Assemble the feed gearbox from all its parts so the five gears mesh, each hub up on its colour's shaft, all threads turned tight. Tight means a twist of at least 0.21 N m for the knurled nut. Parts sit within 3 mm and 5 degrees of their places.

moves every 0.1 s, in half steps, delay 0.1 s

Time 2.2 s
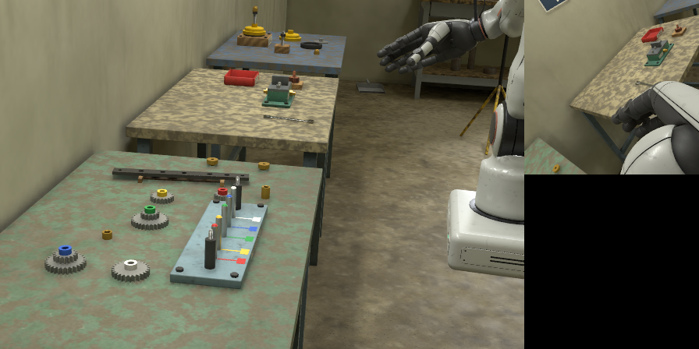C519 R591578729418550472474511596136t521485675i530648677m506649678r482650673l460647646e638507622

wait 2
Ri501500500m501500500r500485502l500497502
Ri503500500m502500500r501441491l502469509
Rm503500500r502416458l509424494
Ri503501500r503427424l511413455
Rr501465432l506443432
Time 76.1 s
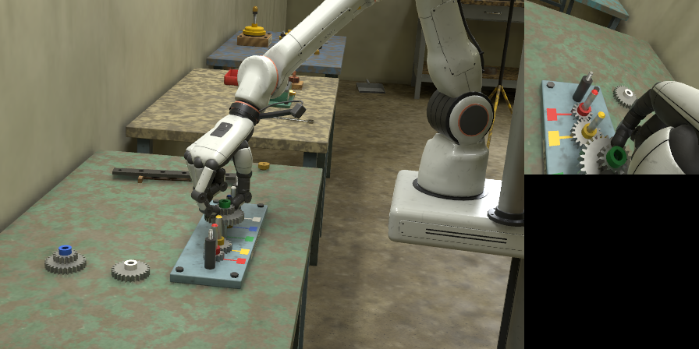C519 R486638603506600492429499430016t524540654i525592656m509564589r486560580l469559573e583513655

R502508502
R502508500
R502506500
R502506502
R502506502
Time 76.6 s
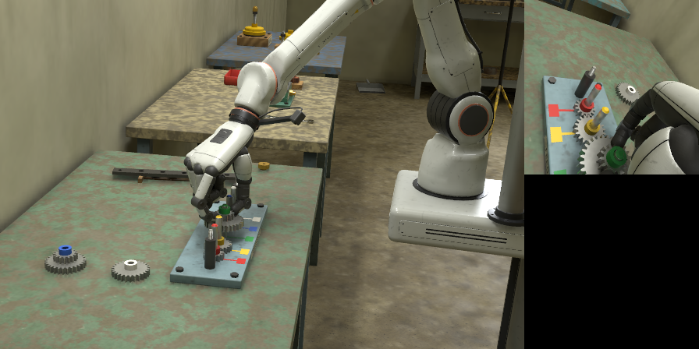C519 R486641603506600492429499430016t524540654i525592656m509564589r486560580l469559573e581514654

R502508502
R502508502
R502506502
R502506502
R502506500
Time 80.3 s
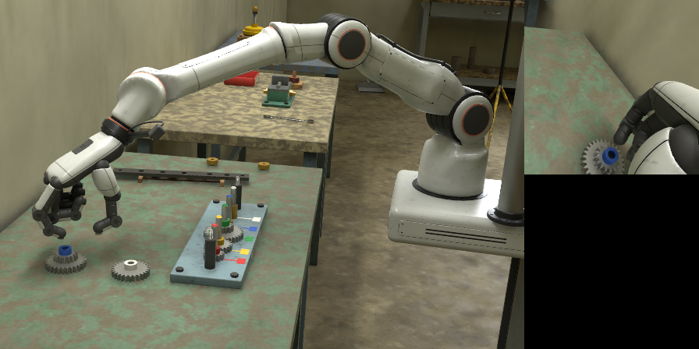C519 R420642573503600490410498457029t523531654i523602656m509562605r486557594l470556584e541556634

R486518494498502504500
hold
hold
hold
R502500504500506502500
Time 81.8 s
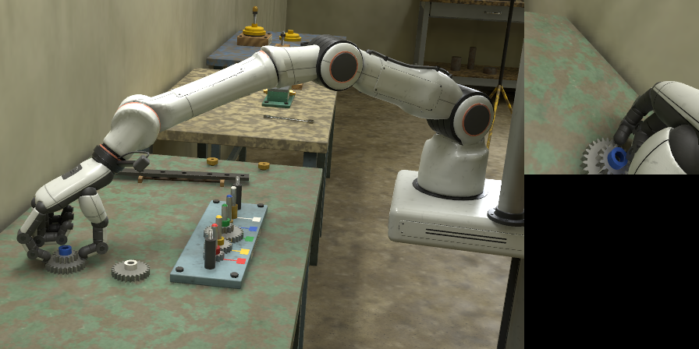C519 R414652572499600491406496467029t523532654i523602656m509562605r486557594l470556584e538564631

hold
Rt501508501i501494500
Rt501513501i501489500
Rt501513501i501488500
Rt500501500i500499499
Rt501506497i502492495m500500496r500501496l500500497
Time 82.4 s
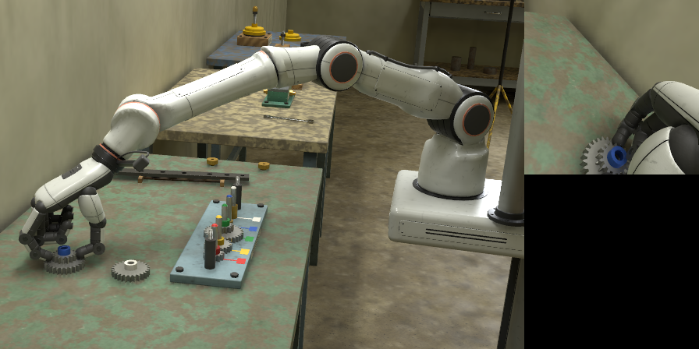C519 R414652572499600491406496467020t524538655i524597658m509562605r486557594l470556584e538565631

Rt501513494i503486492m500499495r500500496l501500496
R508494504t501515495i503484493r500500496l501501496
R518476508500498502500t501516495i502483493m500500495r500500496l501501496
R534458518498496502500m500500495r500500496
R554444533498494502500i503484494r500501496l501501497
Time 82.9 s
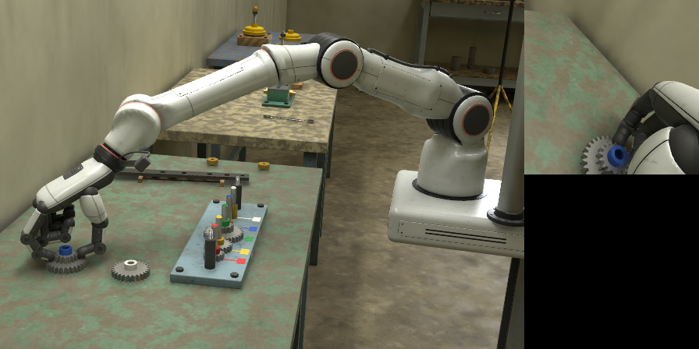C519 R416652573499600491406496467019t524539654i524596656m509561600r486557589l470556580e539562632

R569444545500492500500m500500496r500501496l500501497
R581450551500490500500m500500496r500501496l500501497
R587456553500490498500
R593458555502488496500m500501496r499501496l500501497
R591462553502488496500
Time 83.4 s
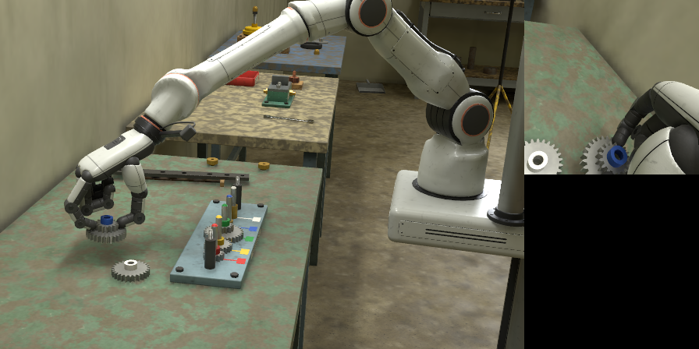C519 R435640584498599490409494460019t523539654i524596656m509561593r486558583l470558575e553535640

R593464557500488496500
R595466557500488498500m500502498r500502499l500501499
R593468555502486498500
R595472557502486496500
R595474557500488496500
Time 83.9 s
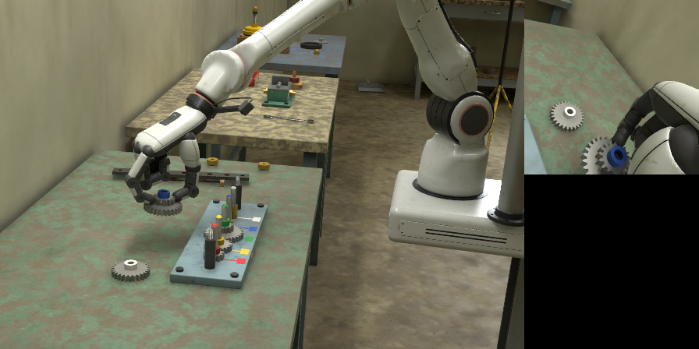C519 R460631599498600490414494450020t523539654i524596656m509564589r486560580l469560573e573518651

R593476555500488496500
R593482553500488496500
R581488549500490496500
R557500537500492496500
R536506521502494496500
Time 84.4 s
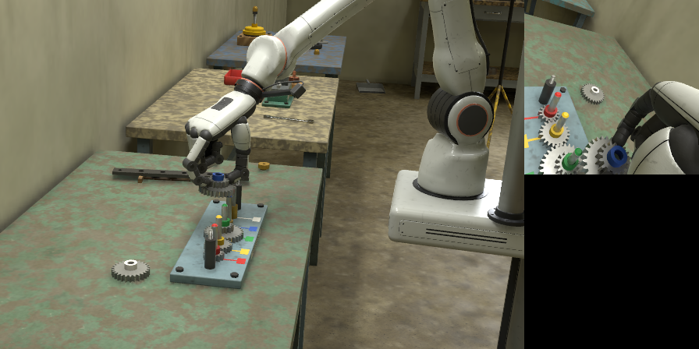C519 R484627613499599490419494442020t523538654i524596656m509564589r486560580l469560572e594509659

R516504508
hold
hold
hold
hold
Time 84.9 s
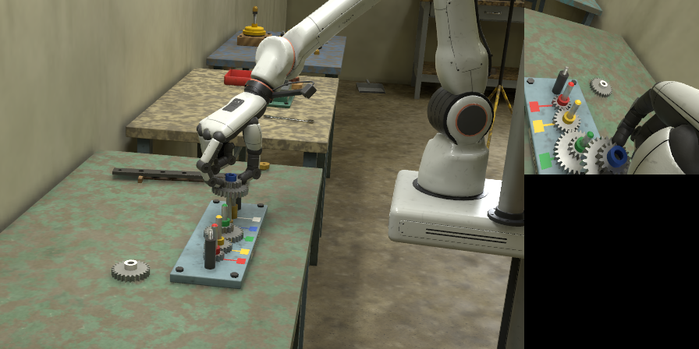C519 R489628615501600491420495440020t523539654i524596656m509564589r486560580l469560572e596509660

R500498504500500496500
R498504506500500494500
R498508504
R500506502498500498500
R502504502
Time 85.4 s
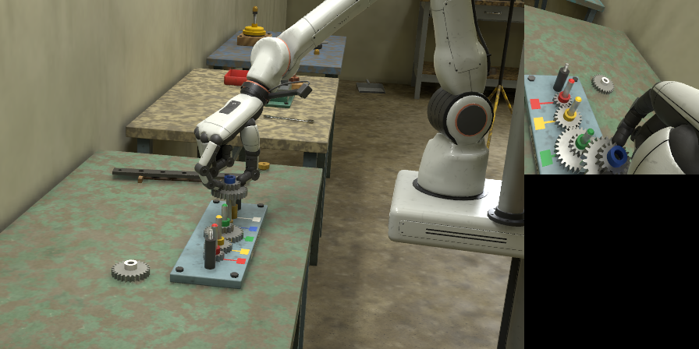C519 R489630616504599491420498440020t523539654i524596656m509564589r486560580l469560572e594509660

R502506502
R504508502
R502508502
R502508502
R502506502
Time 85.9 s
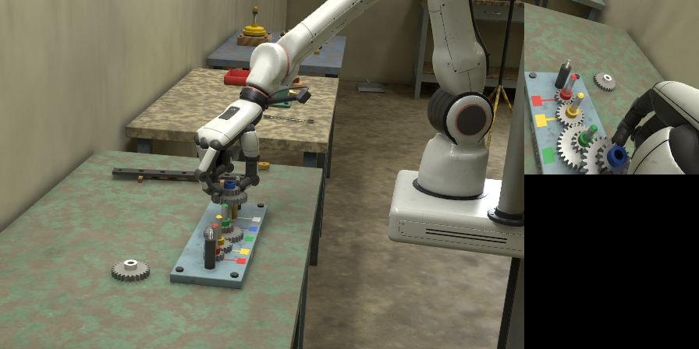C519 R489633616505599490420498440020t523539654i524596656m509564589r486560580l469560572e592510659

R502506502t503516494r499501499
R502508502
R502508502
R502508502
R502506502
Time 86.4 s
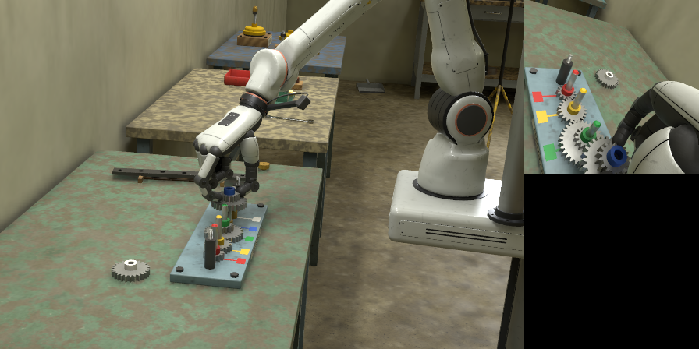C519 R489636616505599490420498440020t525538654i524596656m509564589r485561579l468560572e590510659

R502506502
R502506502
R504508502
R502508502
R502506502
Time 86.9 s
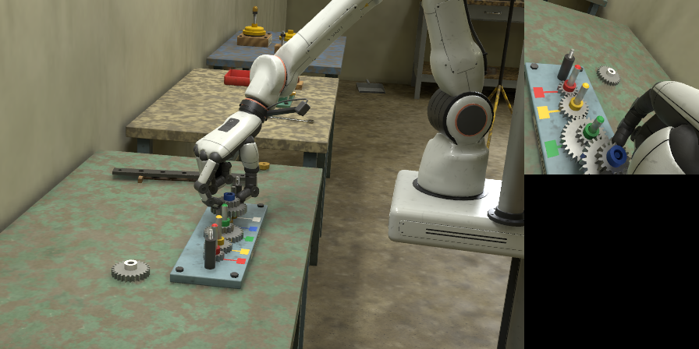C519 R489639616505599490420498440020t525538654i524596656m509564589r485561579l468560572e588511659

R502506502
R502506502
R502506502
R502506502
R502508502
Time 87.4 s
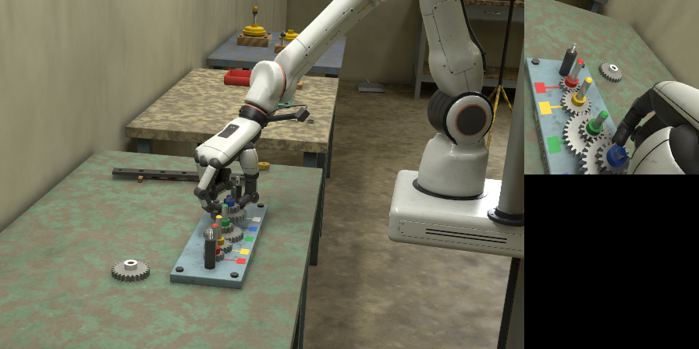C519 R489642616505599490420498440020t525539654i524596656m509564589r485561579l468560572e586511658

R502506502
R502502502
hold
hold
R502500500t500508497i501492497
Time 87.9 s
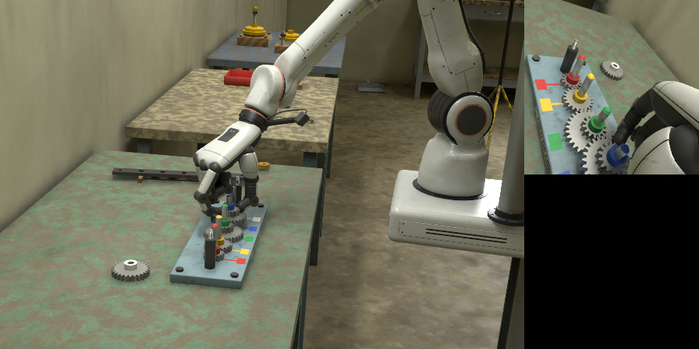C519 R489644616505599490420498440020t525539654i524596656m509564589r485561579l468560572e585512658

R502498500t500500501i500499500
Rt500499500i500501500
R502496502t500499500i500501500
R502496502t500498500i500502500
R502492502t500497500i500502499
R502474500t500496501i500503500
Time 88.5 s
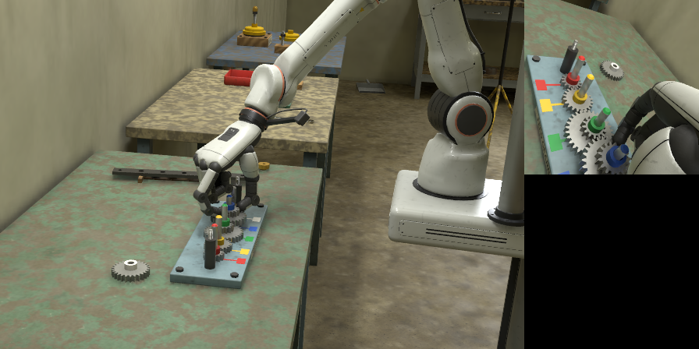C519 R489644616505599490420498440024t525536655i524599656m509564589r485561579l468560572e585512658

R500454500494500502500t500497500m500499503r500499502l500499502
R492438494482498504500t499498499m500499508l500500504
R486432490472496504500t499499499i499500500m500499508r500497508l501498505
R478444484466496504500m500500509r500498506l502497508
R474462478462496505500m500500508l501498505
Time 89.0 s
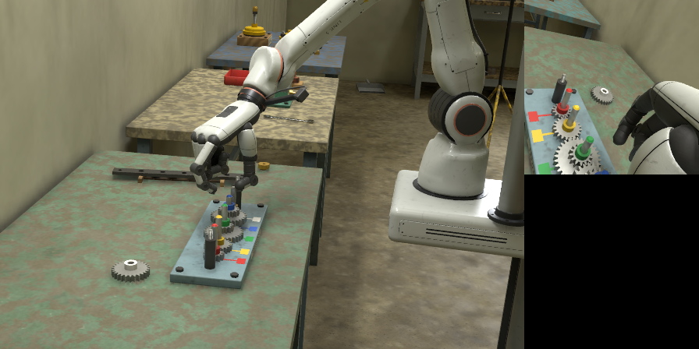C519 R486629613502597476421487440028t524532654i523601656m509563596r485558585l468558577e590510660

R470478474460496505500m500499507r500500503l500500504
R466486470460498505500m500499505r500500503l500500502
R461498461462498507500l501500502
R453506453464498507500r500500503
R445518441472496508500r500500503l501499501
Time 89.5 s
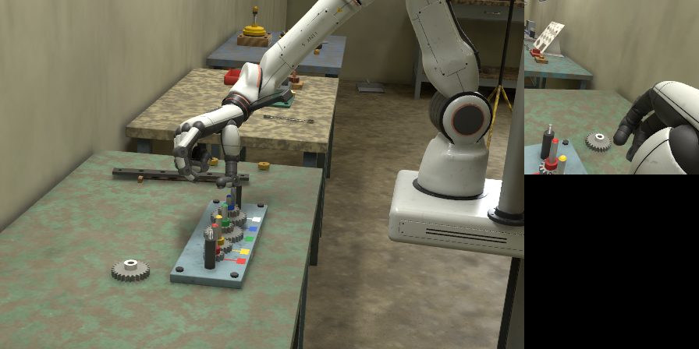C519 R476624602498583444425462446028t524532654i523601656m509562605r486558590l469557583e577515661

R437526429484496508500r500500503l501499501
R439530423504496506500
R443532425520496502500l501499501
R453526435530498500500r500500501
R461524445536498503500
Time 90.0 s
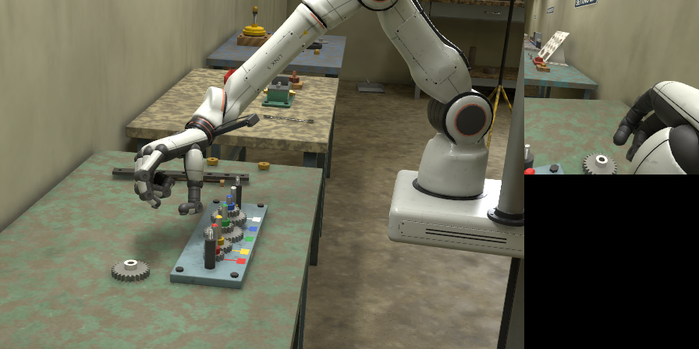C519 R460632583500583445429461441028t524532654i523601656m509562605r486557593l470555584e559527654

R467522452538500503500
R469522456536500501500
R473520460532500500500
R475520464530498502500
R477522464528498502500
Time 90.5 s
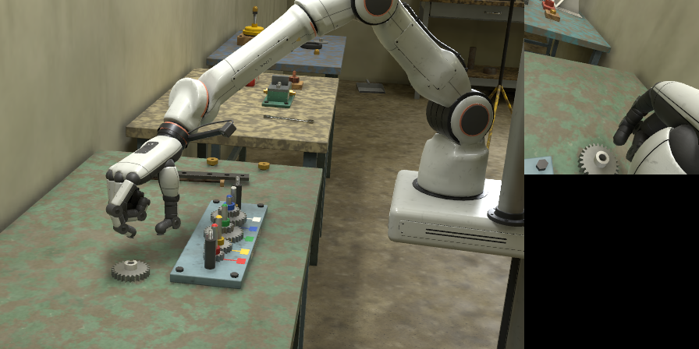C519 R451640572502597474430483430028t524532654i523601656m509562605r486557594l470555585e555533644

R478524468524498502500
R484526476520500502500
R488522484514500502500
R496512492
R500502498
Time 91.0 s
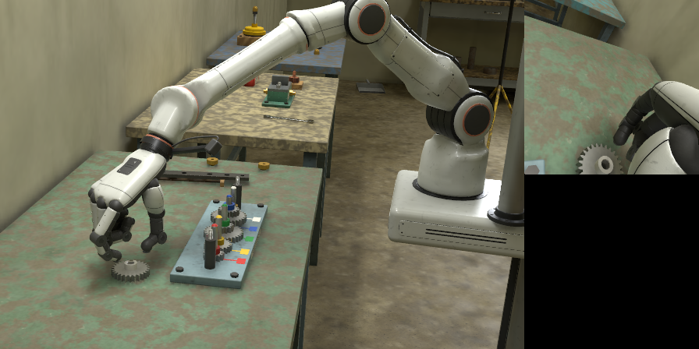C519 R445647567503600493431497427028t524532654i523601656m509562605r486557594l470555585e550541635

hold
hold
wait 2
R502500500t501507501i501495500
R502502500
R502506500t500507500i500495500
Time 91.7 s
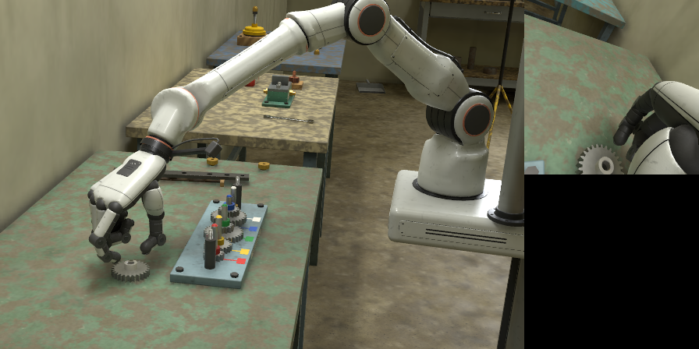C519 R445647566502600493431496427027t524533654i523600656m509562605r486557594l470555585e550542635

R500508500t499499500i500499500
R500514500t500502499i501496499m500500498r500500498l500501499
R502518502t500499500i500498500m499500500r500499500l500501500
R504518502t500501499i500497499r500499500
R502512502t501506498i501493498m500500497r500500497l501500498
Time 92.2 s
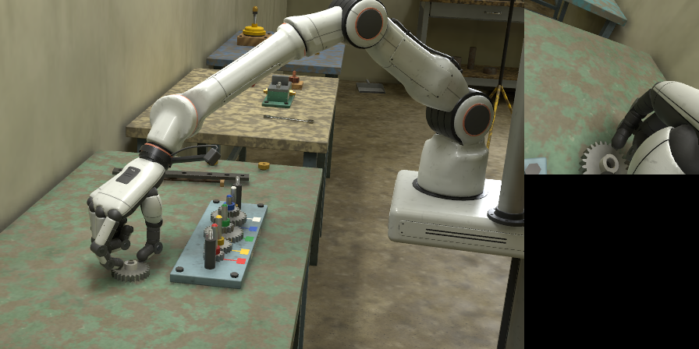C519 R445651566502600493431496427017t524539654i525594656m509562604r486557593l470556584e549543634

R502506502t500501500i500499500m500500501r500501500l501499500
Rt500504500i500496499m500500498r500501498l501500498
R502502500500500500500t499498503i499504502m500500503r500500502l500500502
Rt500497503l500500501
Rr500500502
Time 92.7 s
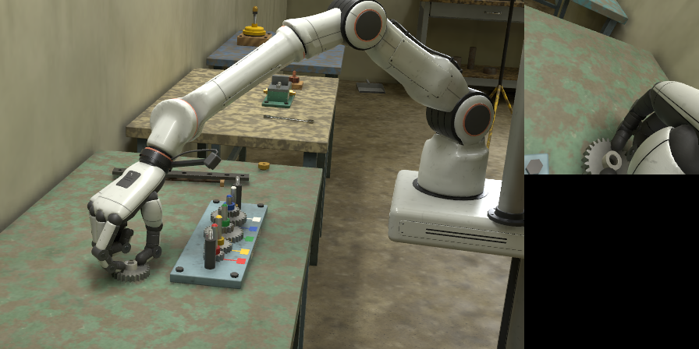C519 R445653566502600493431496427013t524542653i525591655m509561603r486557592l470556583e548544634

Rt500501502i500497500
Rt500507501i501491500
Rt500512501i502488500
Ri501489500
Rt500496500i500499500
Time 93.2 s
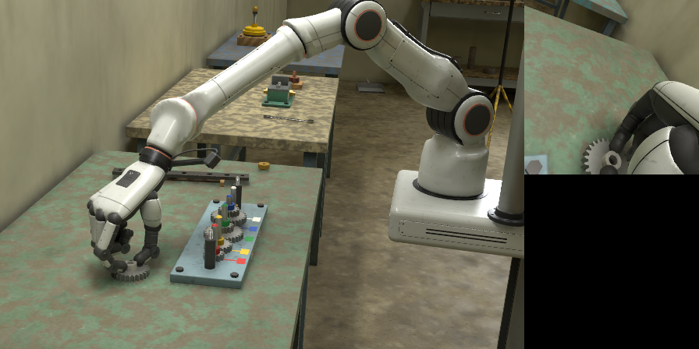C519 R445652566502600493431496427005t524547655i525586657m509561605r486557594l470555585e548544634

Rt501501497i501494496m500500498r500500498l500500499
Rt501508495i502488493m500500495r500500496l501500496
Rt502514494i503485492r500500496
R506500504m500500495r500500496l501501496
R508484506t502516494i503484492m500500495r500500496l501501496
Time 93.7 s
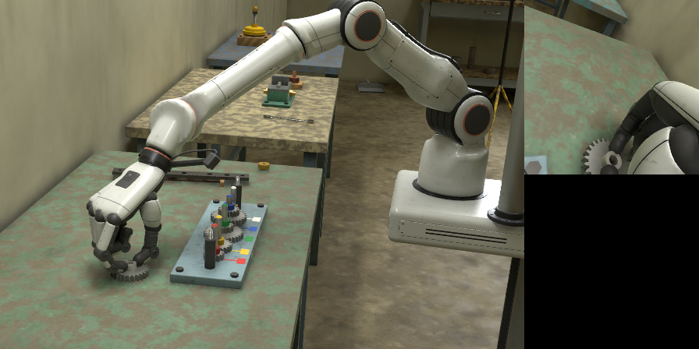C519 R445653566502600493431496427005t525546653i526584656m509562601r486557590l470556581e548544634

R512462512500502500500r500500496
R524440532500504500500i503484492m500500496r500501496l501501497
R539432555500506500500m500500496r500501496l500501497
R549438569500508500500
R555448575500510500500m500500496r499501496l500501497
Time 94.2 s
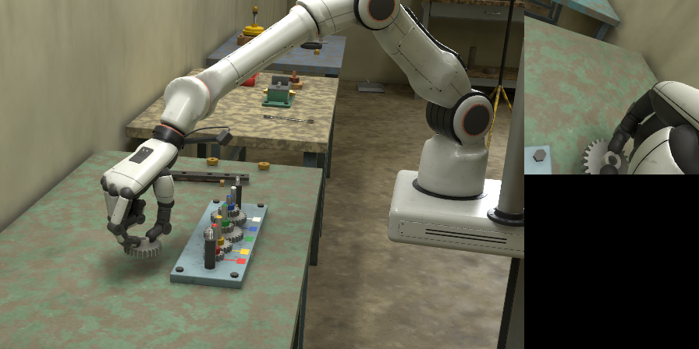C519 R451641575501600493429496430005t525546654i527584656m509562594r486558584l470558576e555535639

R557456579500510498500
R559462581502508498500m500501497r499502498l500501498
R559466581502508498500
R561470583502510496500m500502498r500502499l500501499
R561474585502510496500
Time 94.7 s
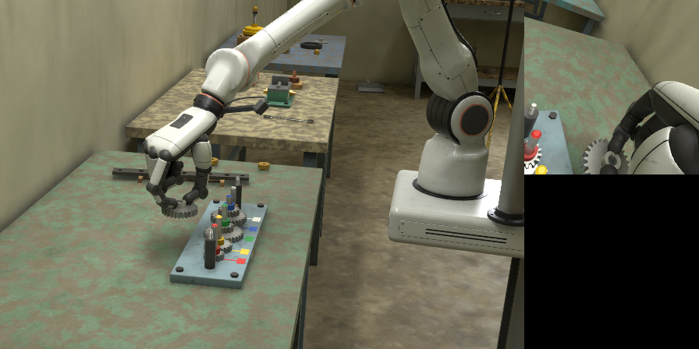C519 R466631596500600492422495437005t525546654i527583656m509563590r486559581l469559573e573518650

R561476583502510498500r500502499
R561480583502508498500
R561484585502508498500
R559490583502508496500
R555496575502508496500
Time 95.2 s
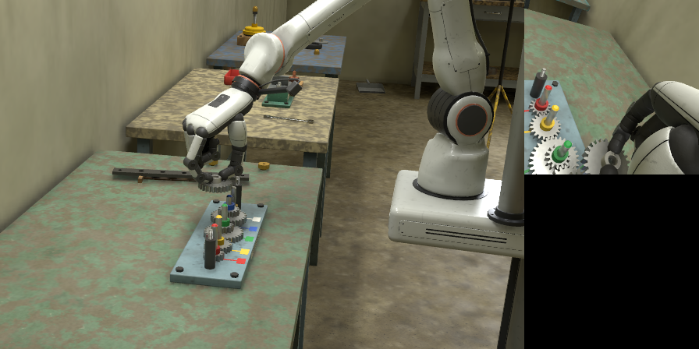C519 R482626618499600492417495445006t525546654i527583656m509564589r486561580l469559572e592510659

R541504557502506498500
R527510538
R514508518
hold
hold
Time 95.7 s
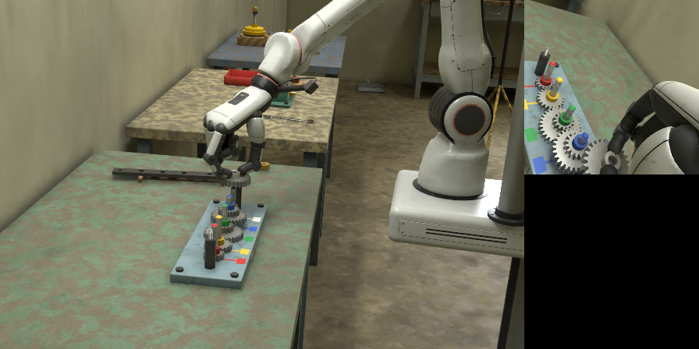C519 R490628629500600492415496448006t525546654i527583657m509564589r486561580l469559572e602508662

hold
R500500502500504498500
R500502502500508498500
R500504502500508500500
R502506502
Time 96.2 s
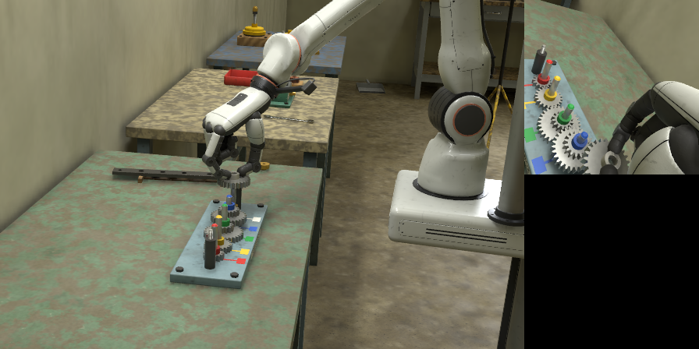C519 R490629629501600493413497451006t525546654i527583657m509564589r486561580l469559572e601508662

R502508502
R502510502
R502508502
R502508502
R502508502
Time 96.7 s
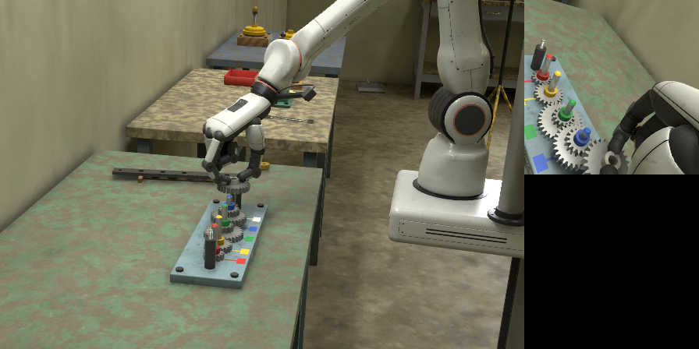C519 R490632629500600493412497452006t525546654i527583656m509564589r486561580l469559572e600508662

R502508502
R502508502
R502508502
R502510500
R502508500
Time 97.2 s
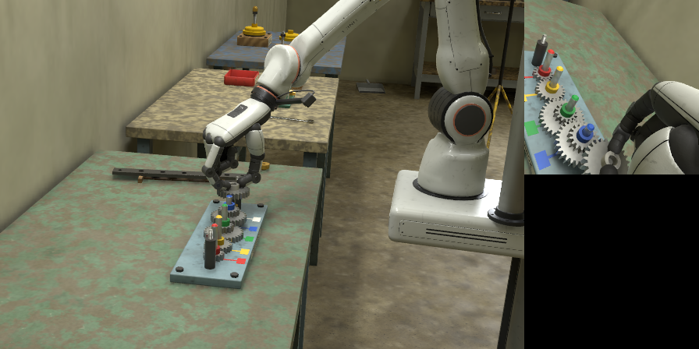C519 R490635629500600493412497452006t525546654i527583656m509564589r486561580l469559572e598508661

R502508502
R502508502t503516494
R502508502
R502508502
R502508502
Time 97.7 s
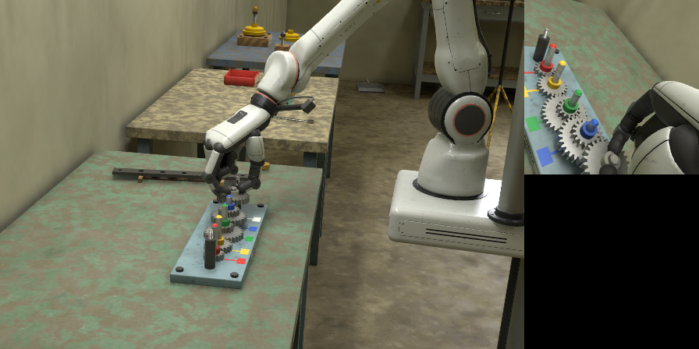C519 R490638629500600493412497452006t525546654i527584657m509564589r486561580l469559572e595509661

R502508502
R502508500
R502506500
R502502502
R502500502
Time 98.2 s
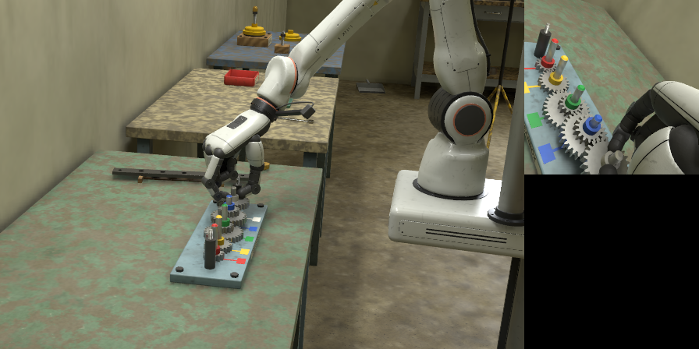C519 R490641629500600493412497452006t526547654i527584657m509564589r486561580l469559572e593509661

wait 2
Rt501511495i501488494
Rt500503499i500496499
Rt500499500i500501500
R502498502t500499500
R502496502t500498500i500502500
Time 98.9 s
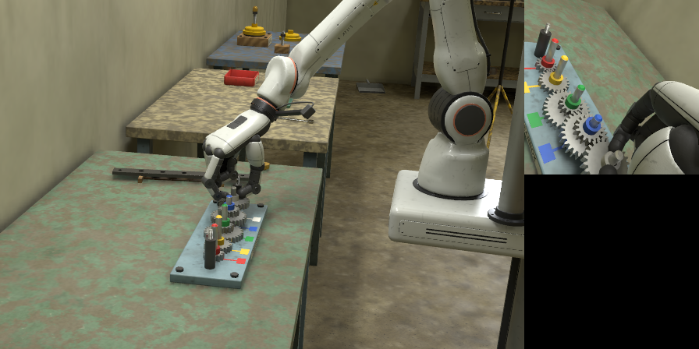C519 R490641629500600493412497452007t525545654i526584657m509564589r486561580l469559572e593509661

R502494502t500498500i500502500
R500484504t500493501i500508499m500499503r500499502l500499502
R496470508t499494500i498509499m500499508r500496505l501497504
R490454524t499497500i498506500m500500510r500497509l501497508
R483446540m500500509r500500506l500499505
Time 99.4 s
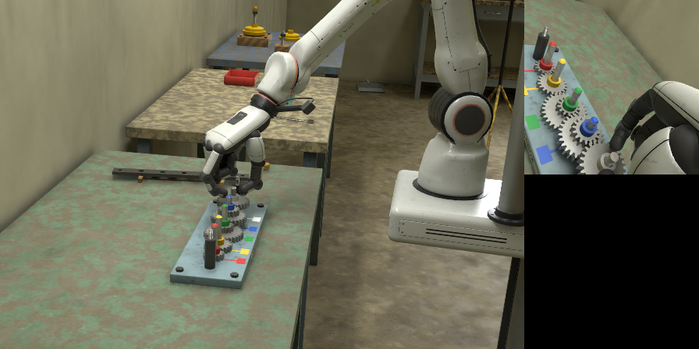C519 R490637629500600493412496452017t525539655i526592656m509563592r486559582l469558574e595509661

R481456544i500499500m500500508r500500504l500499503
R481472540i500499500m500499506r500500503l501500502
R488496528m500499504l501500502
R494510518r500500503l501500502
R498512508m500500501r500500503l500500502
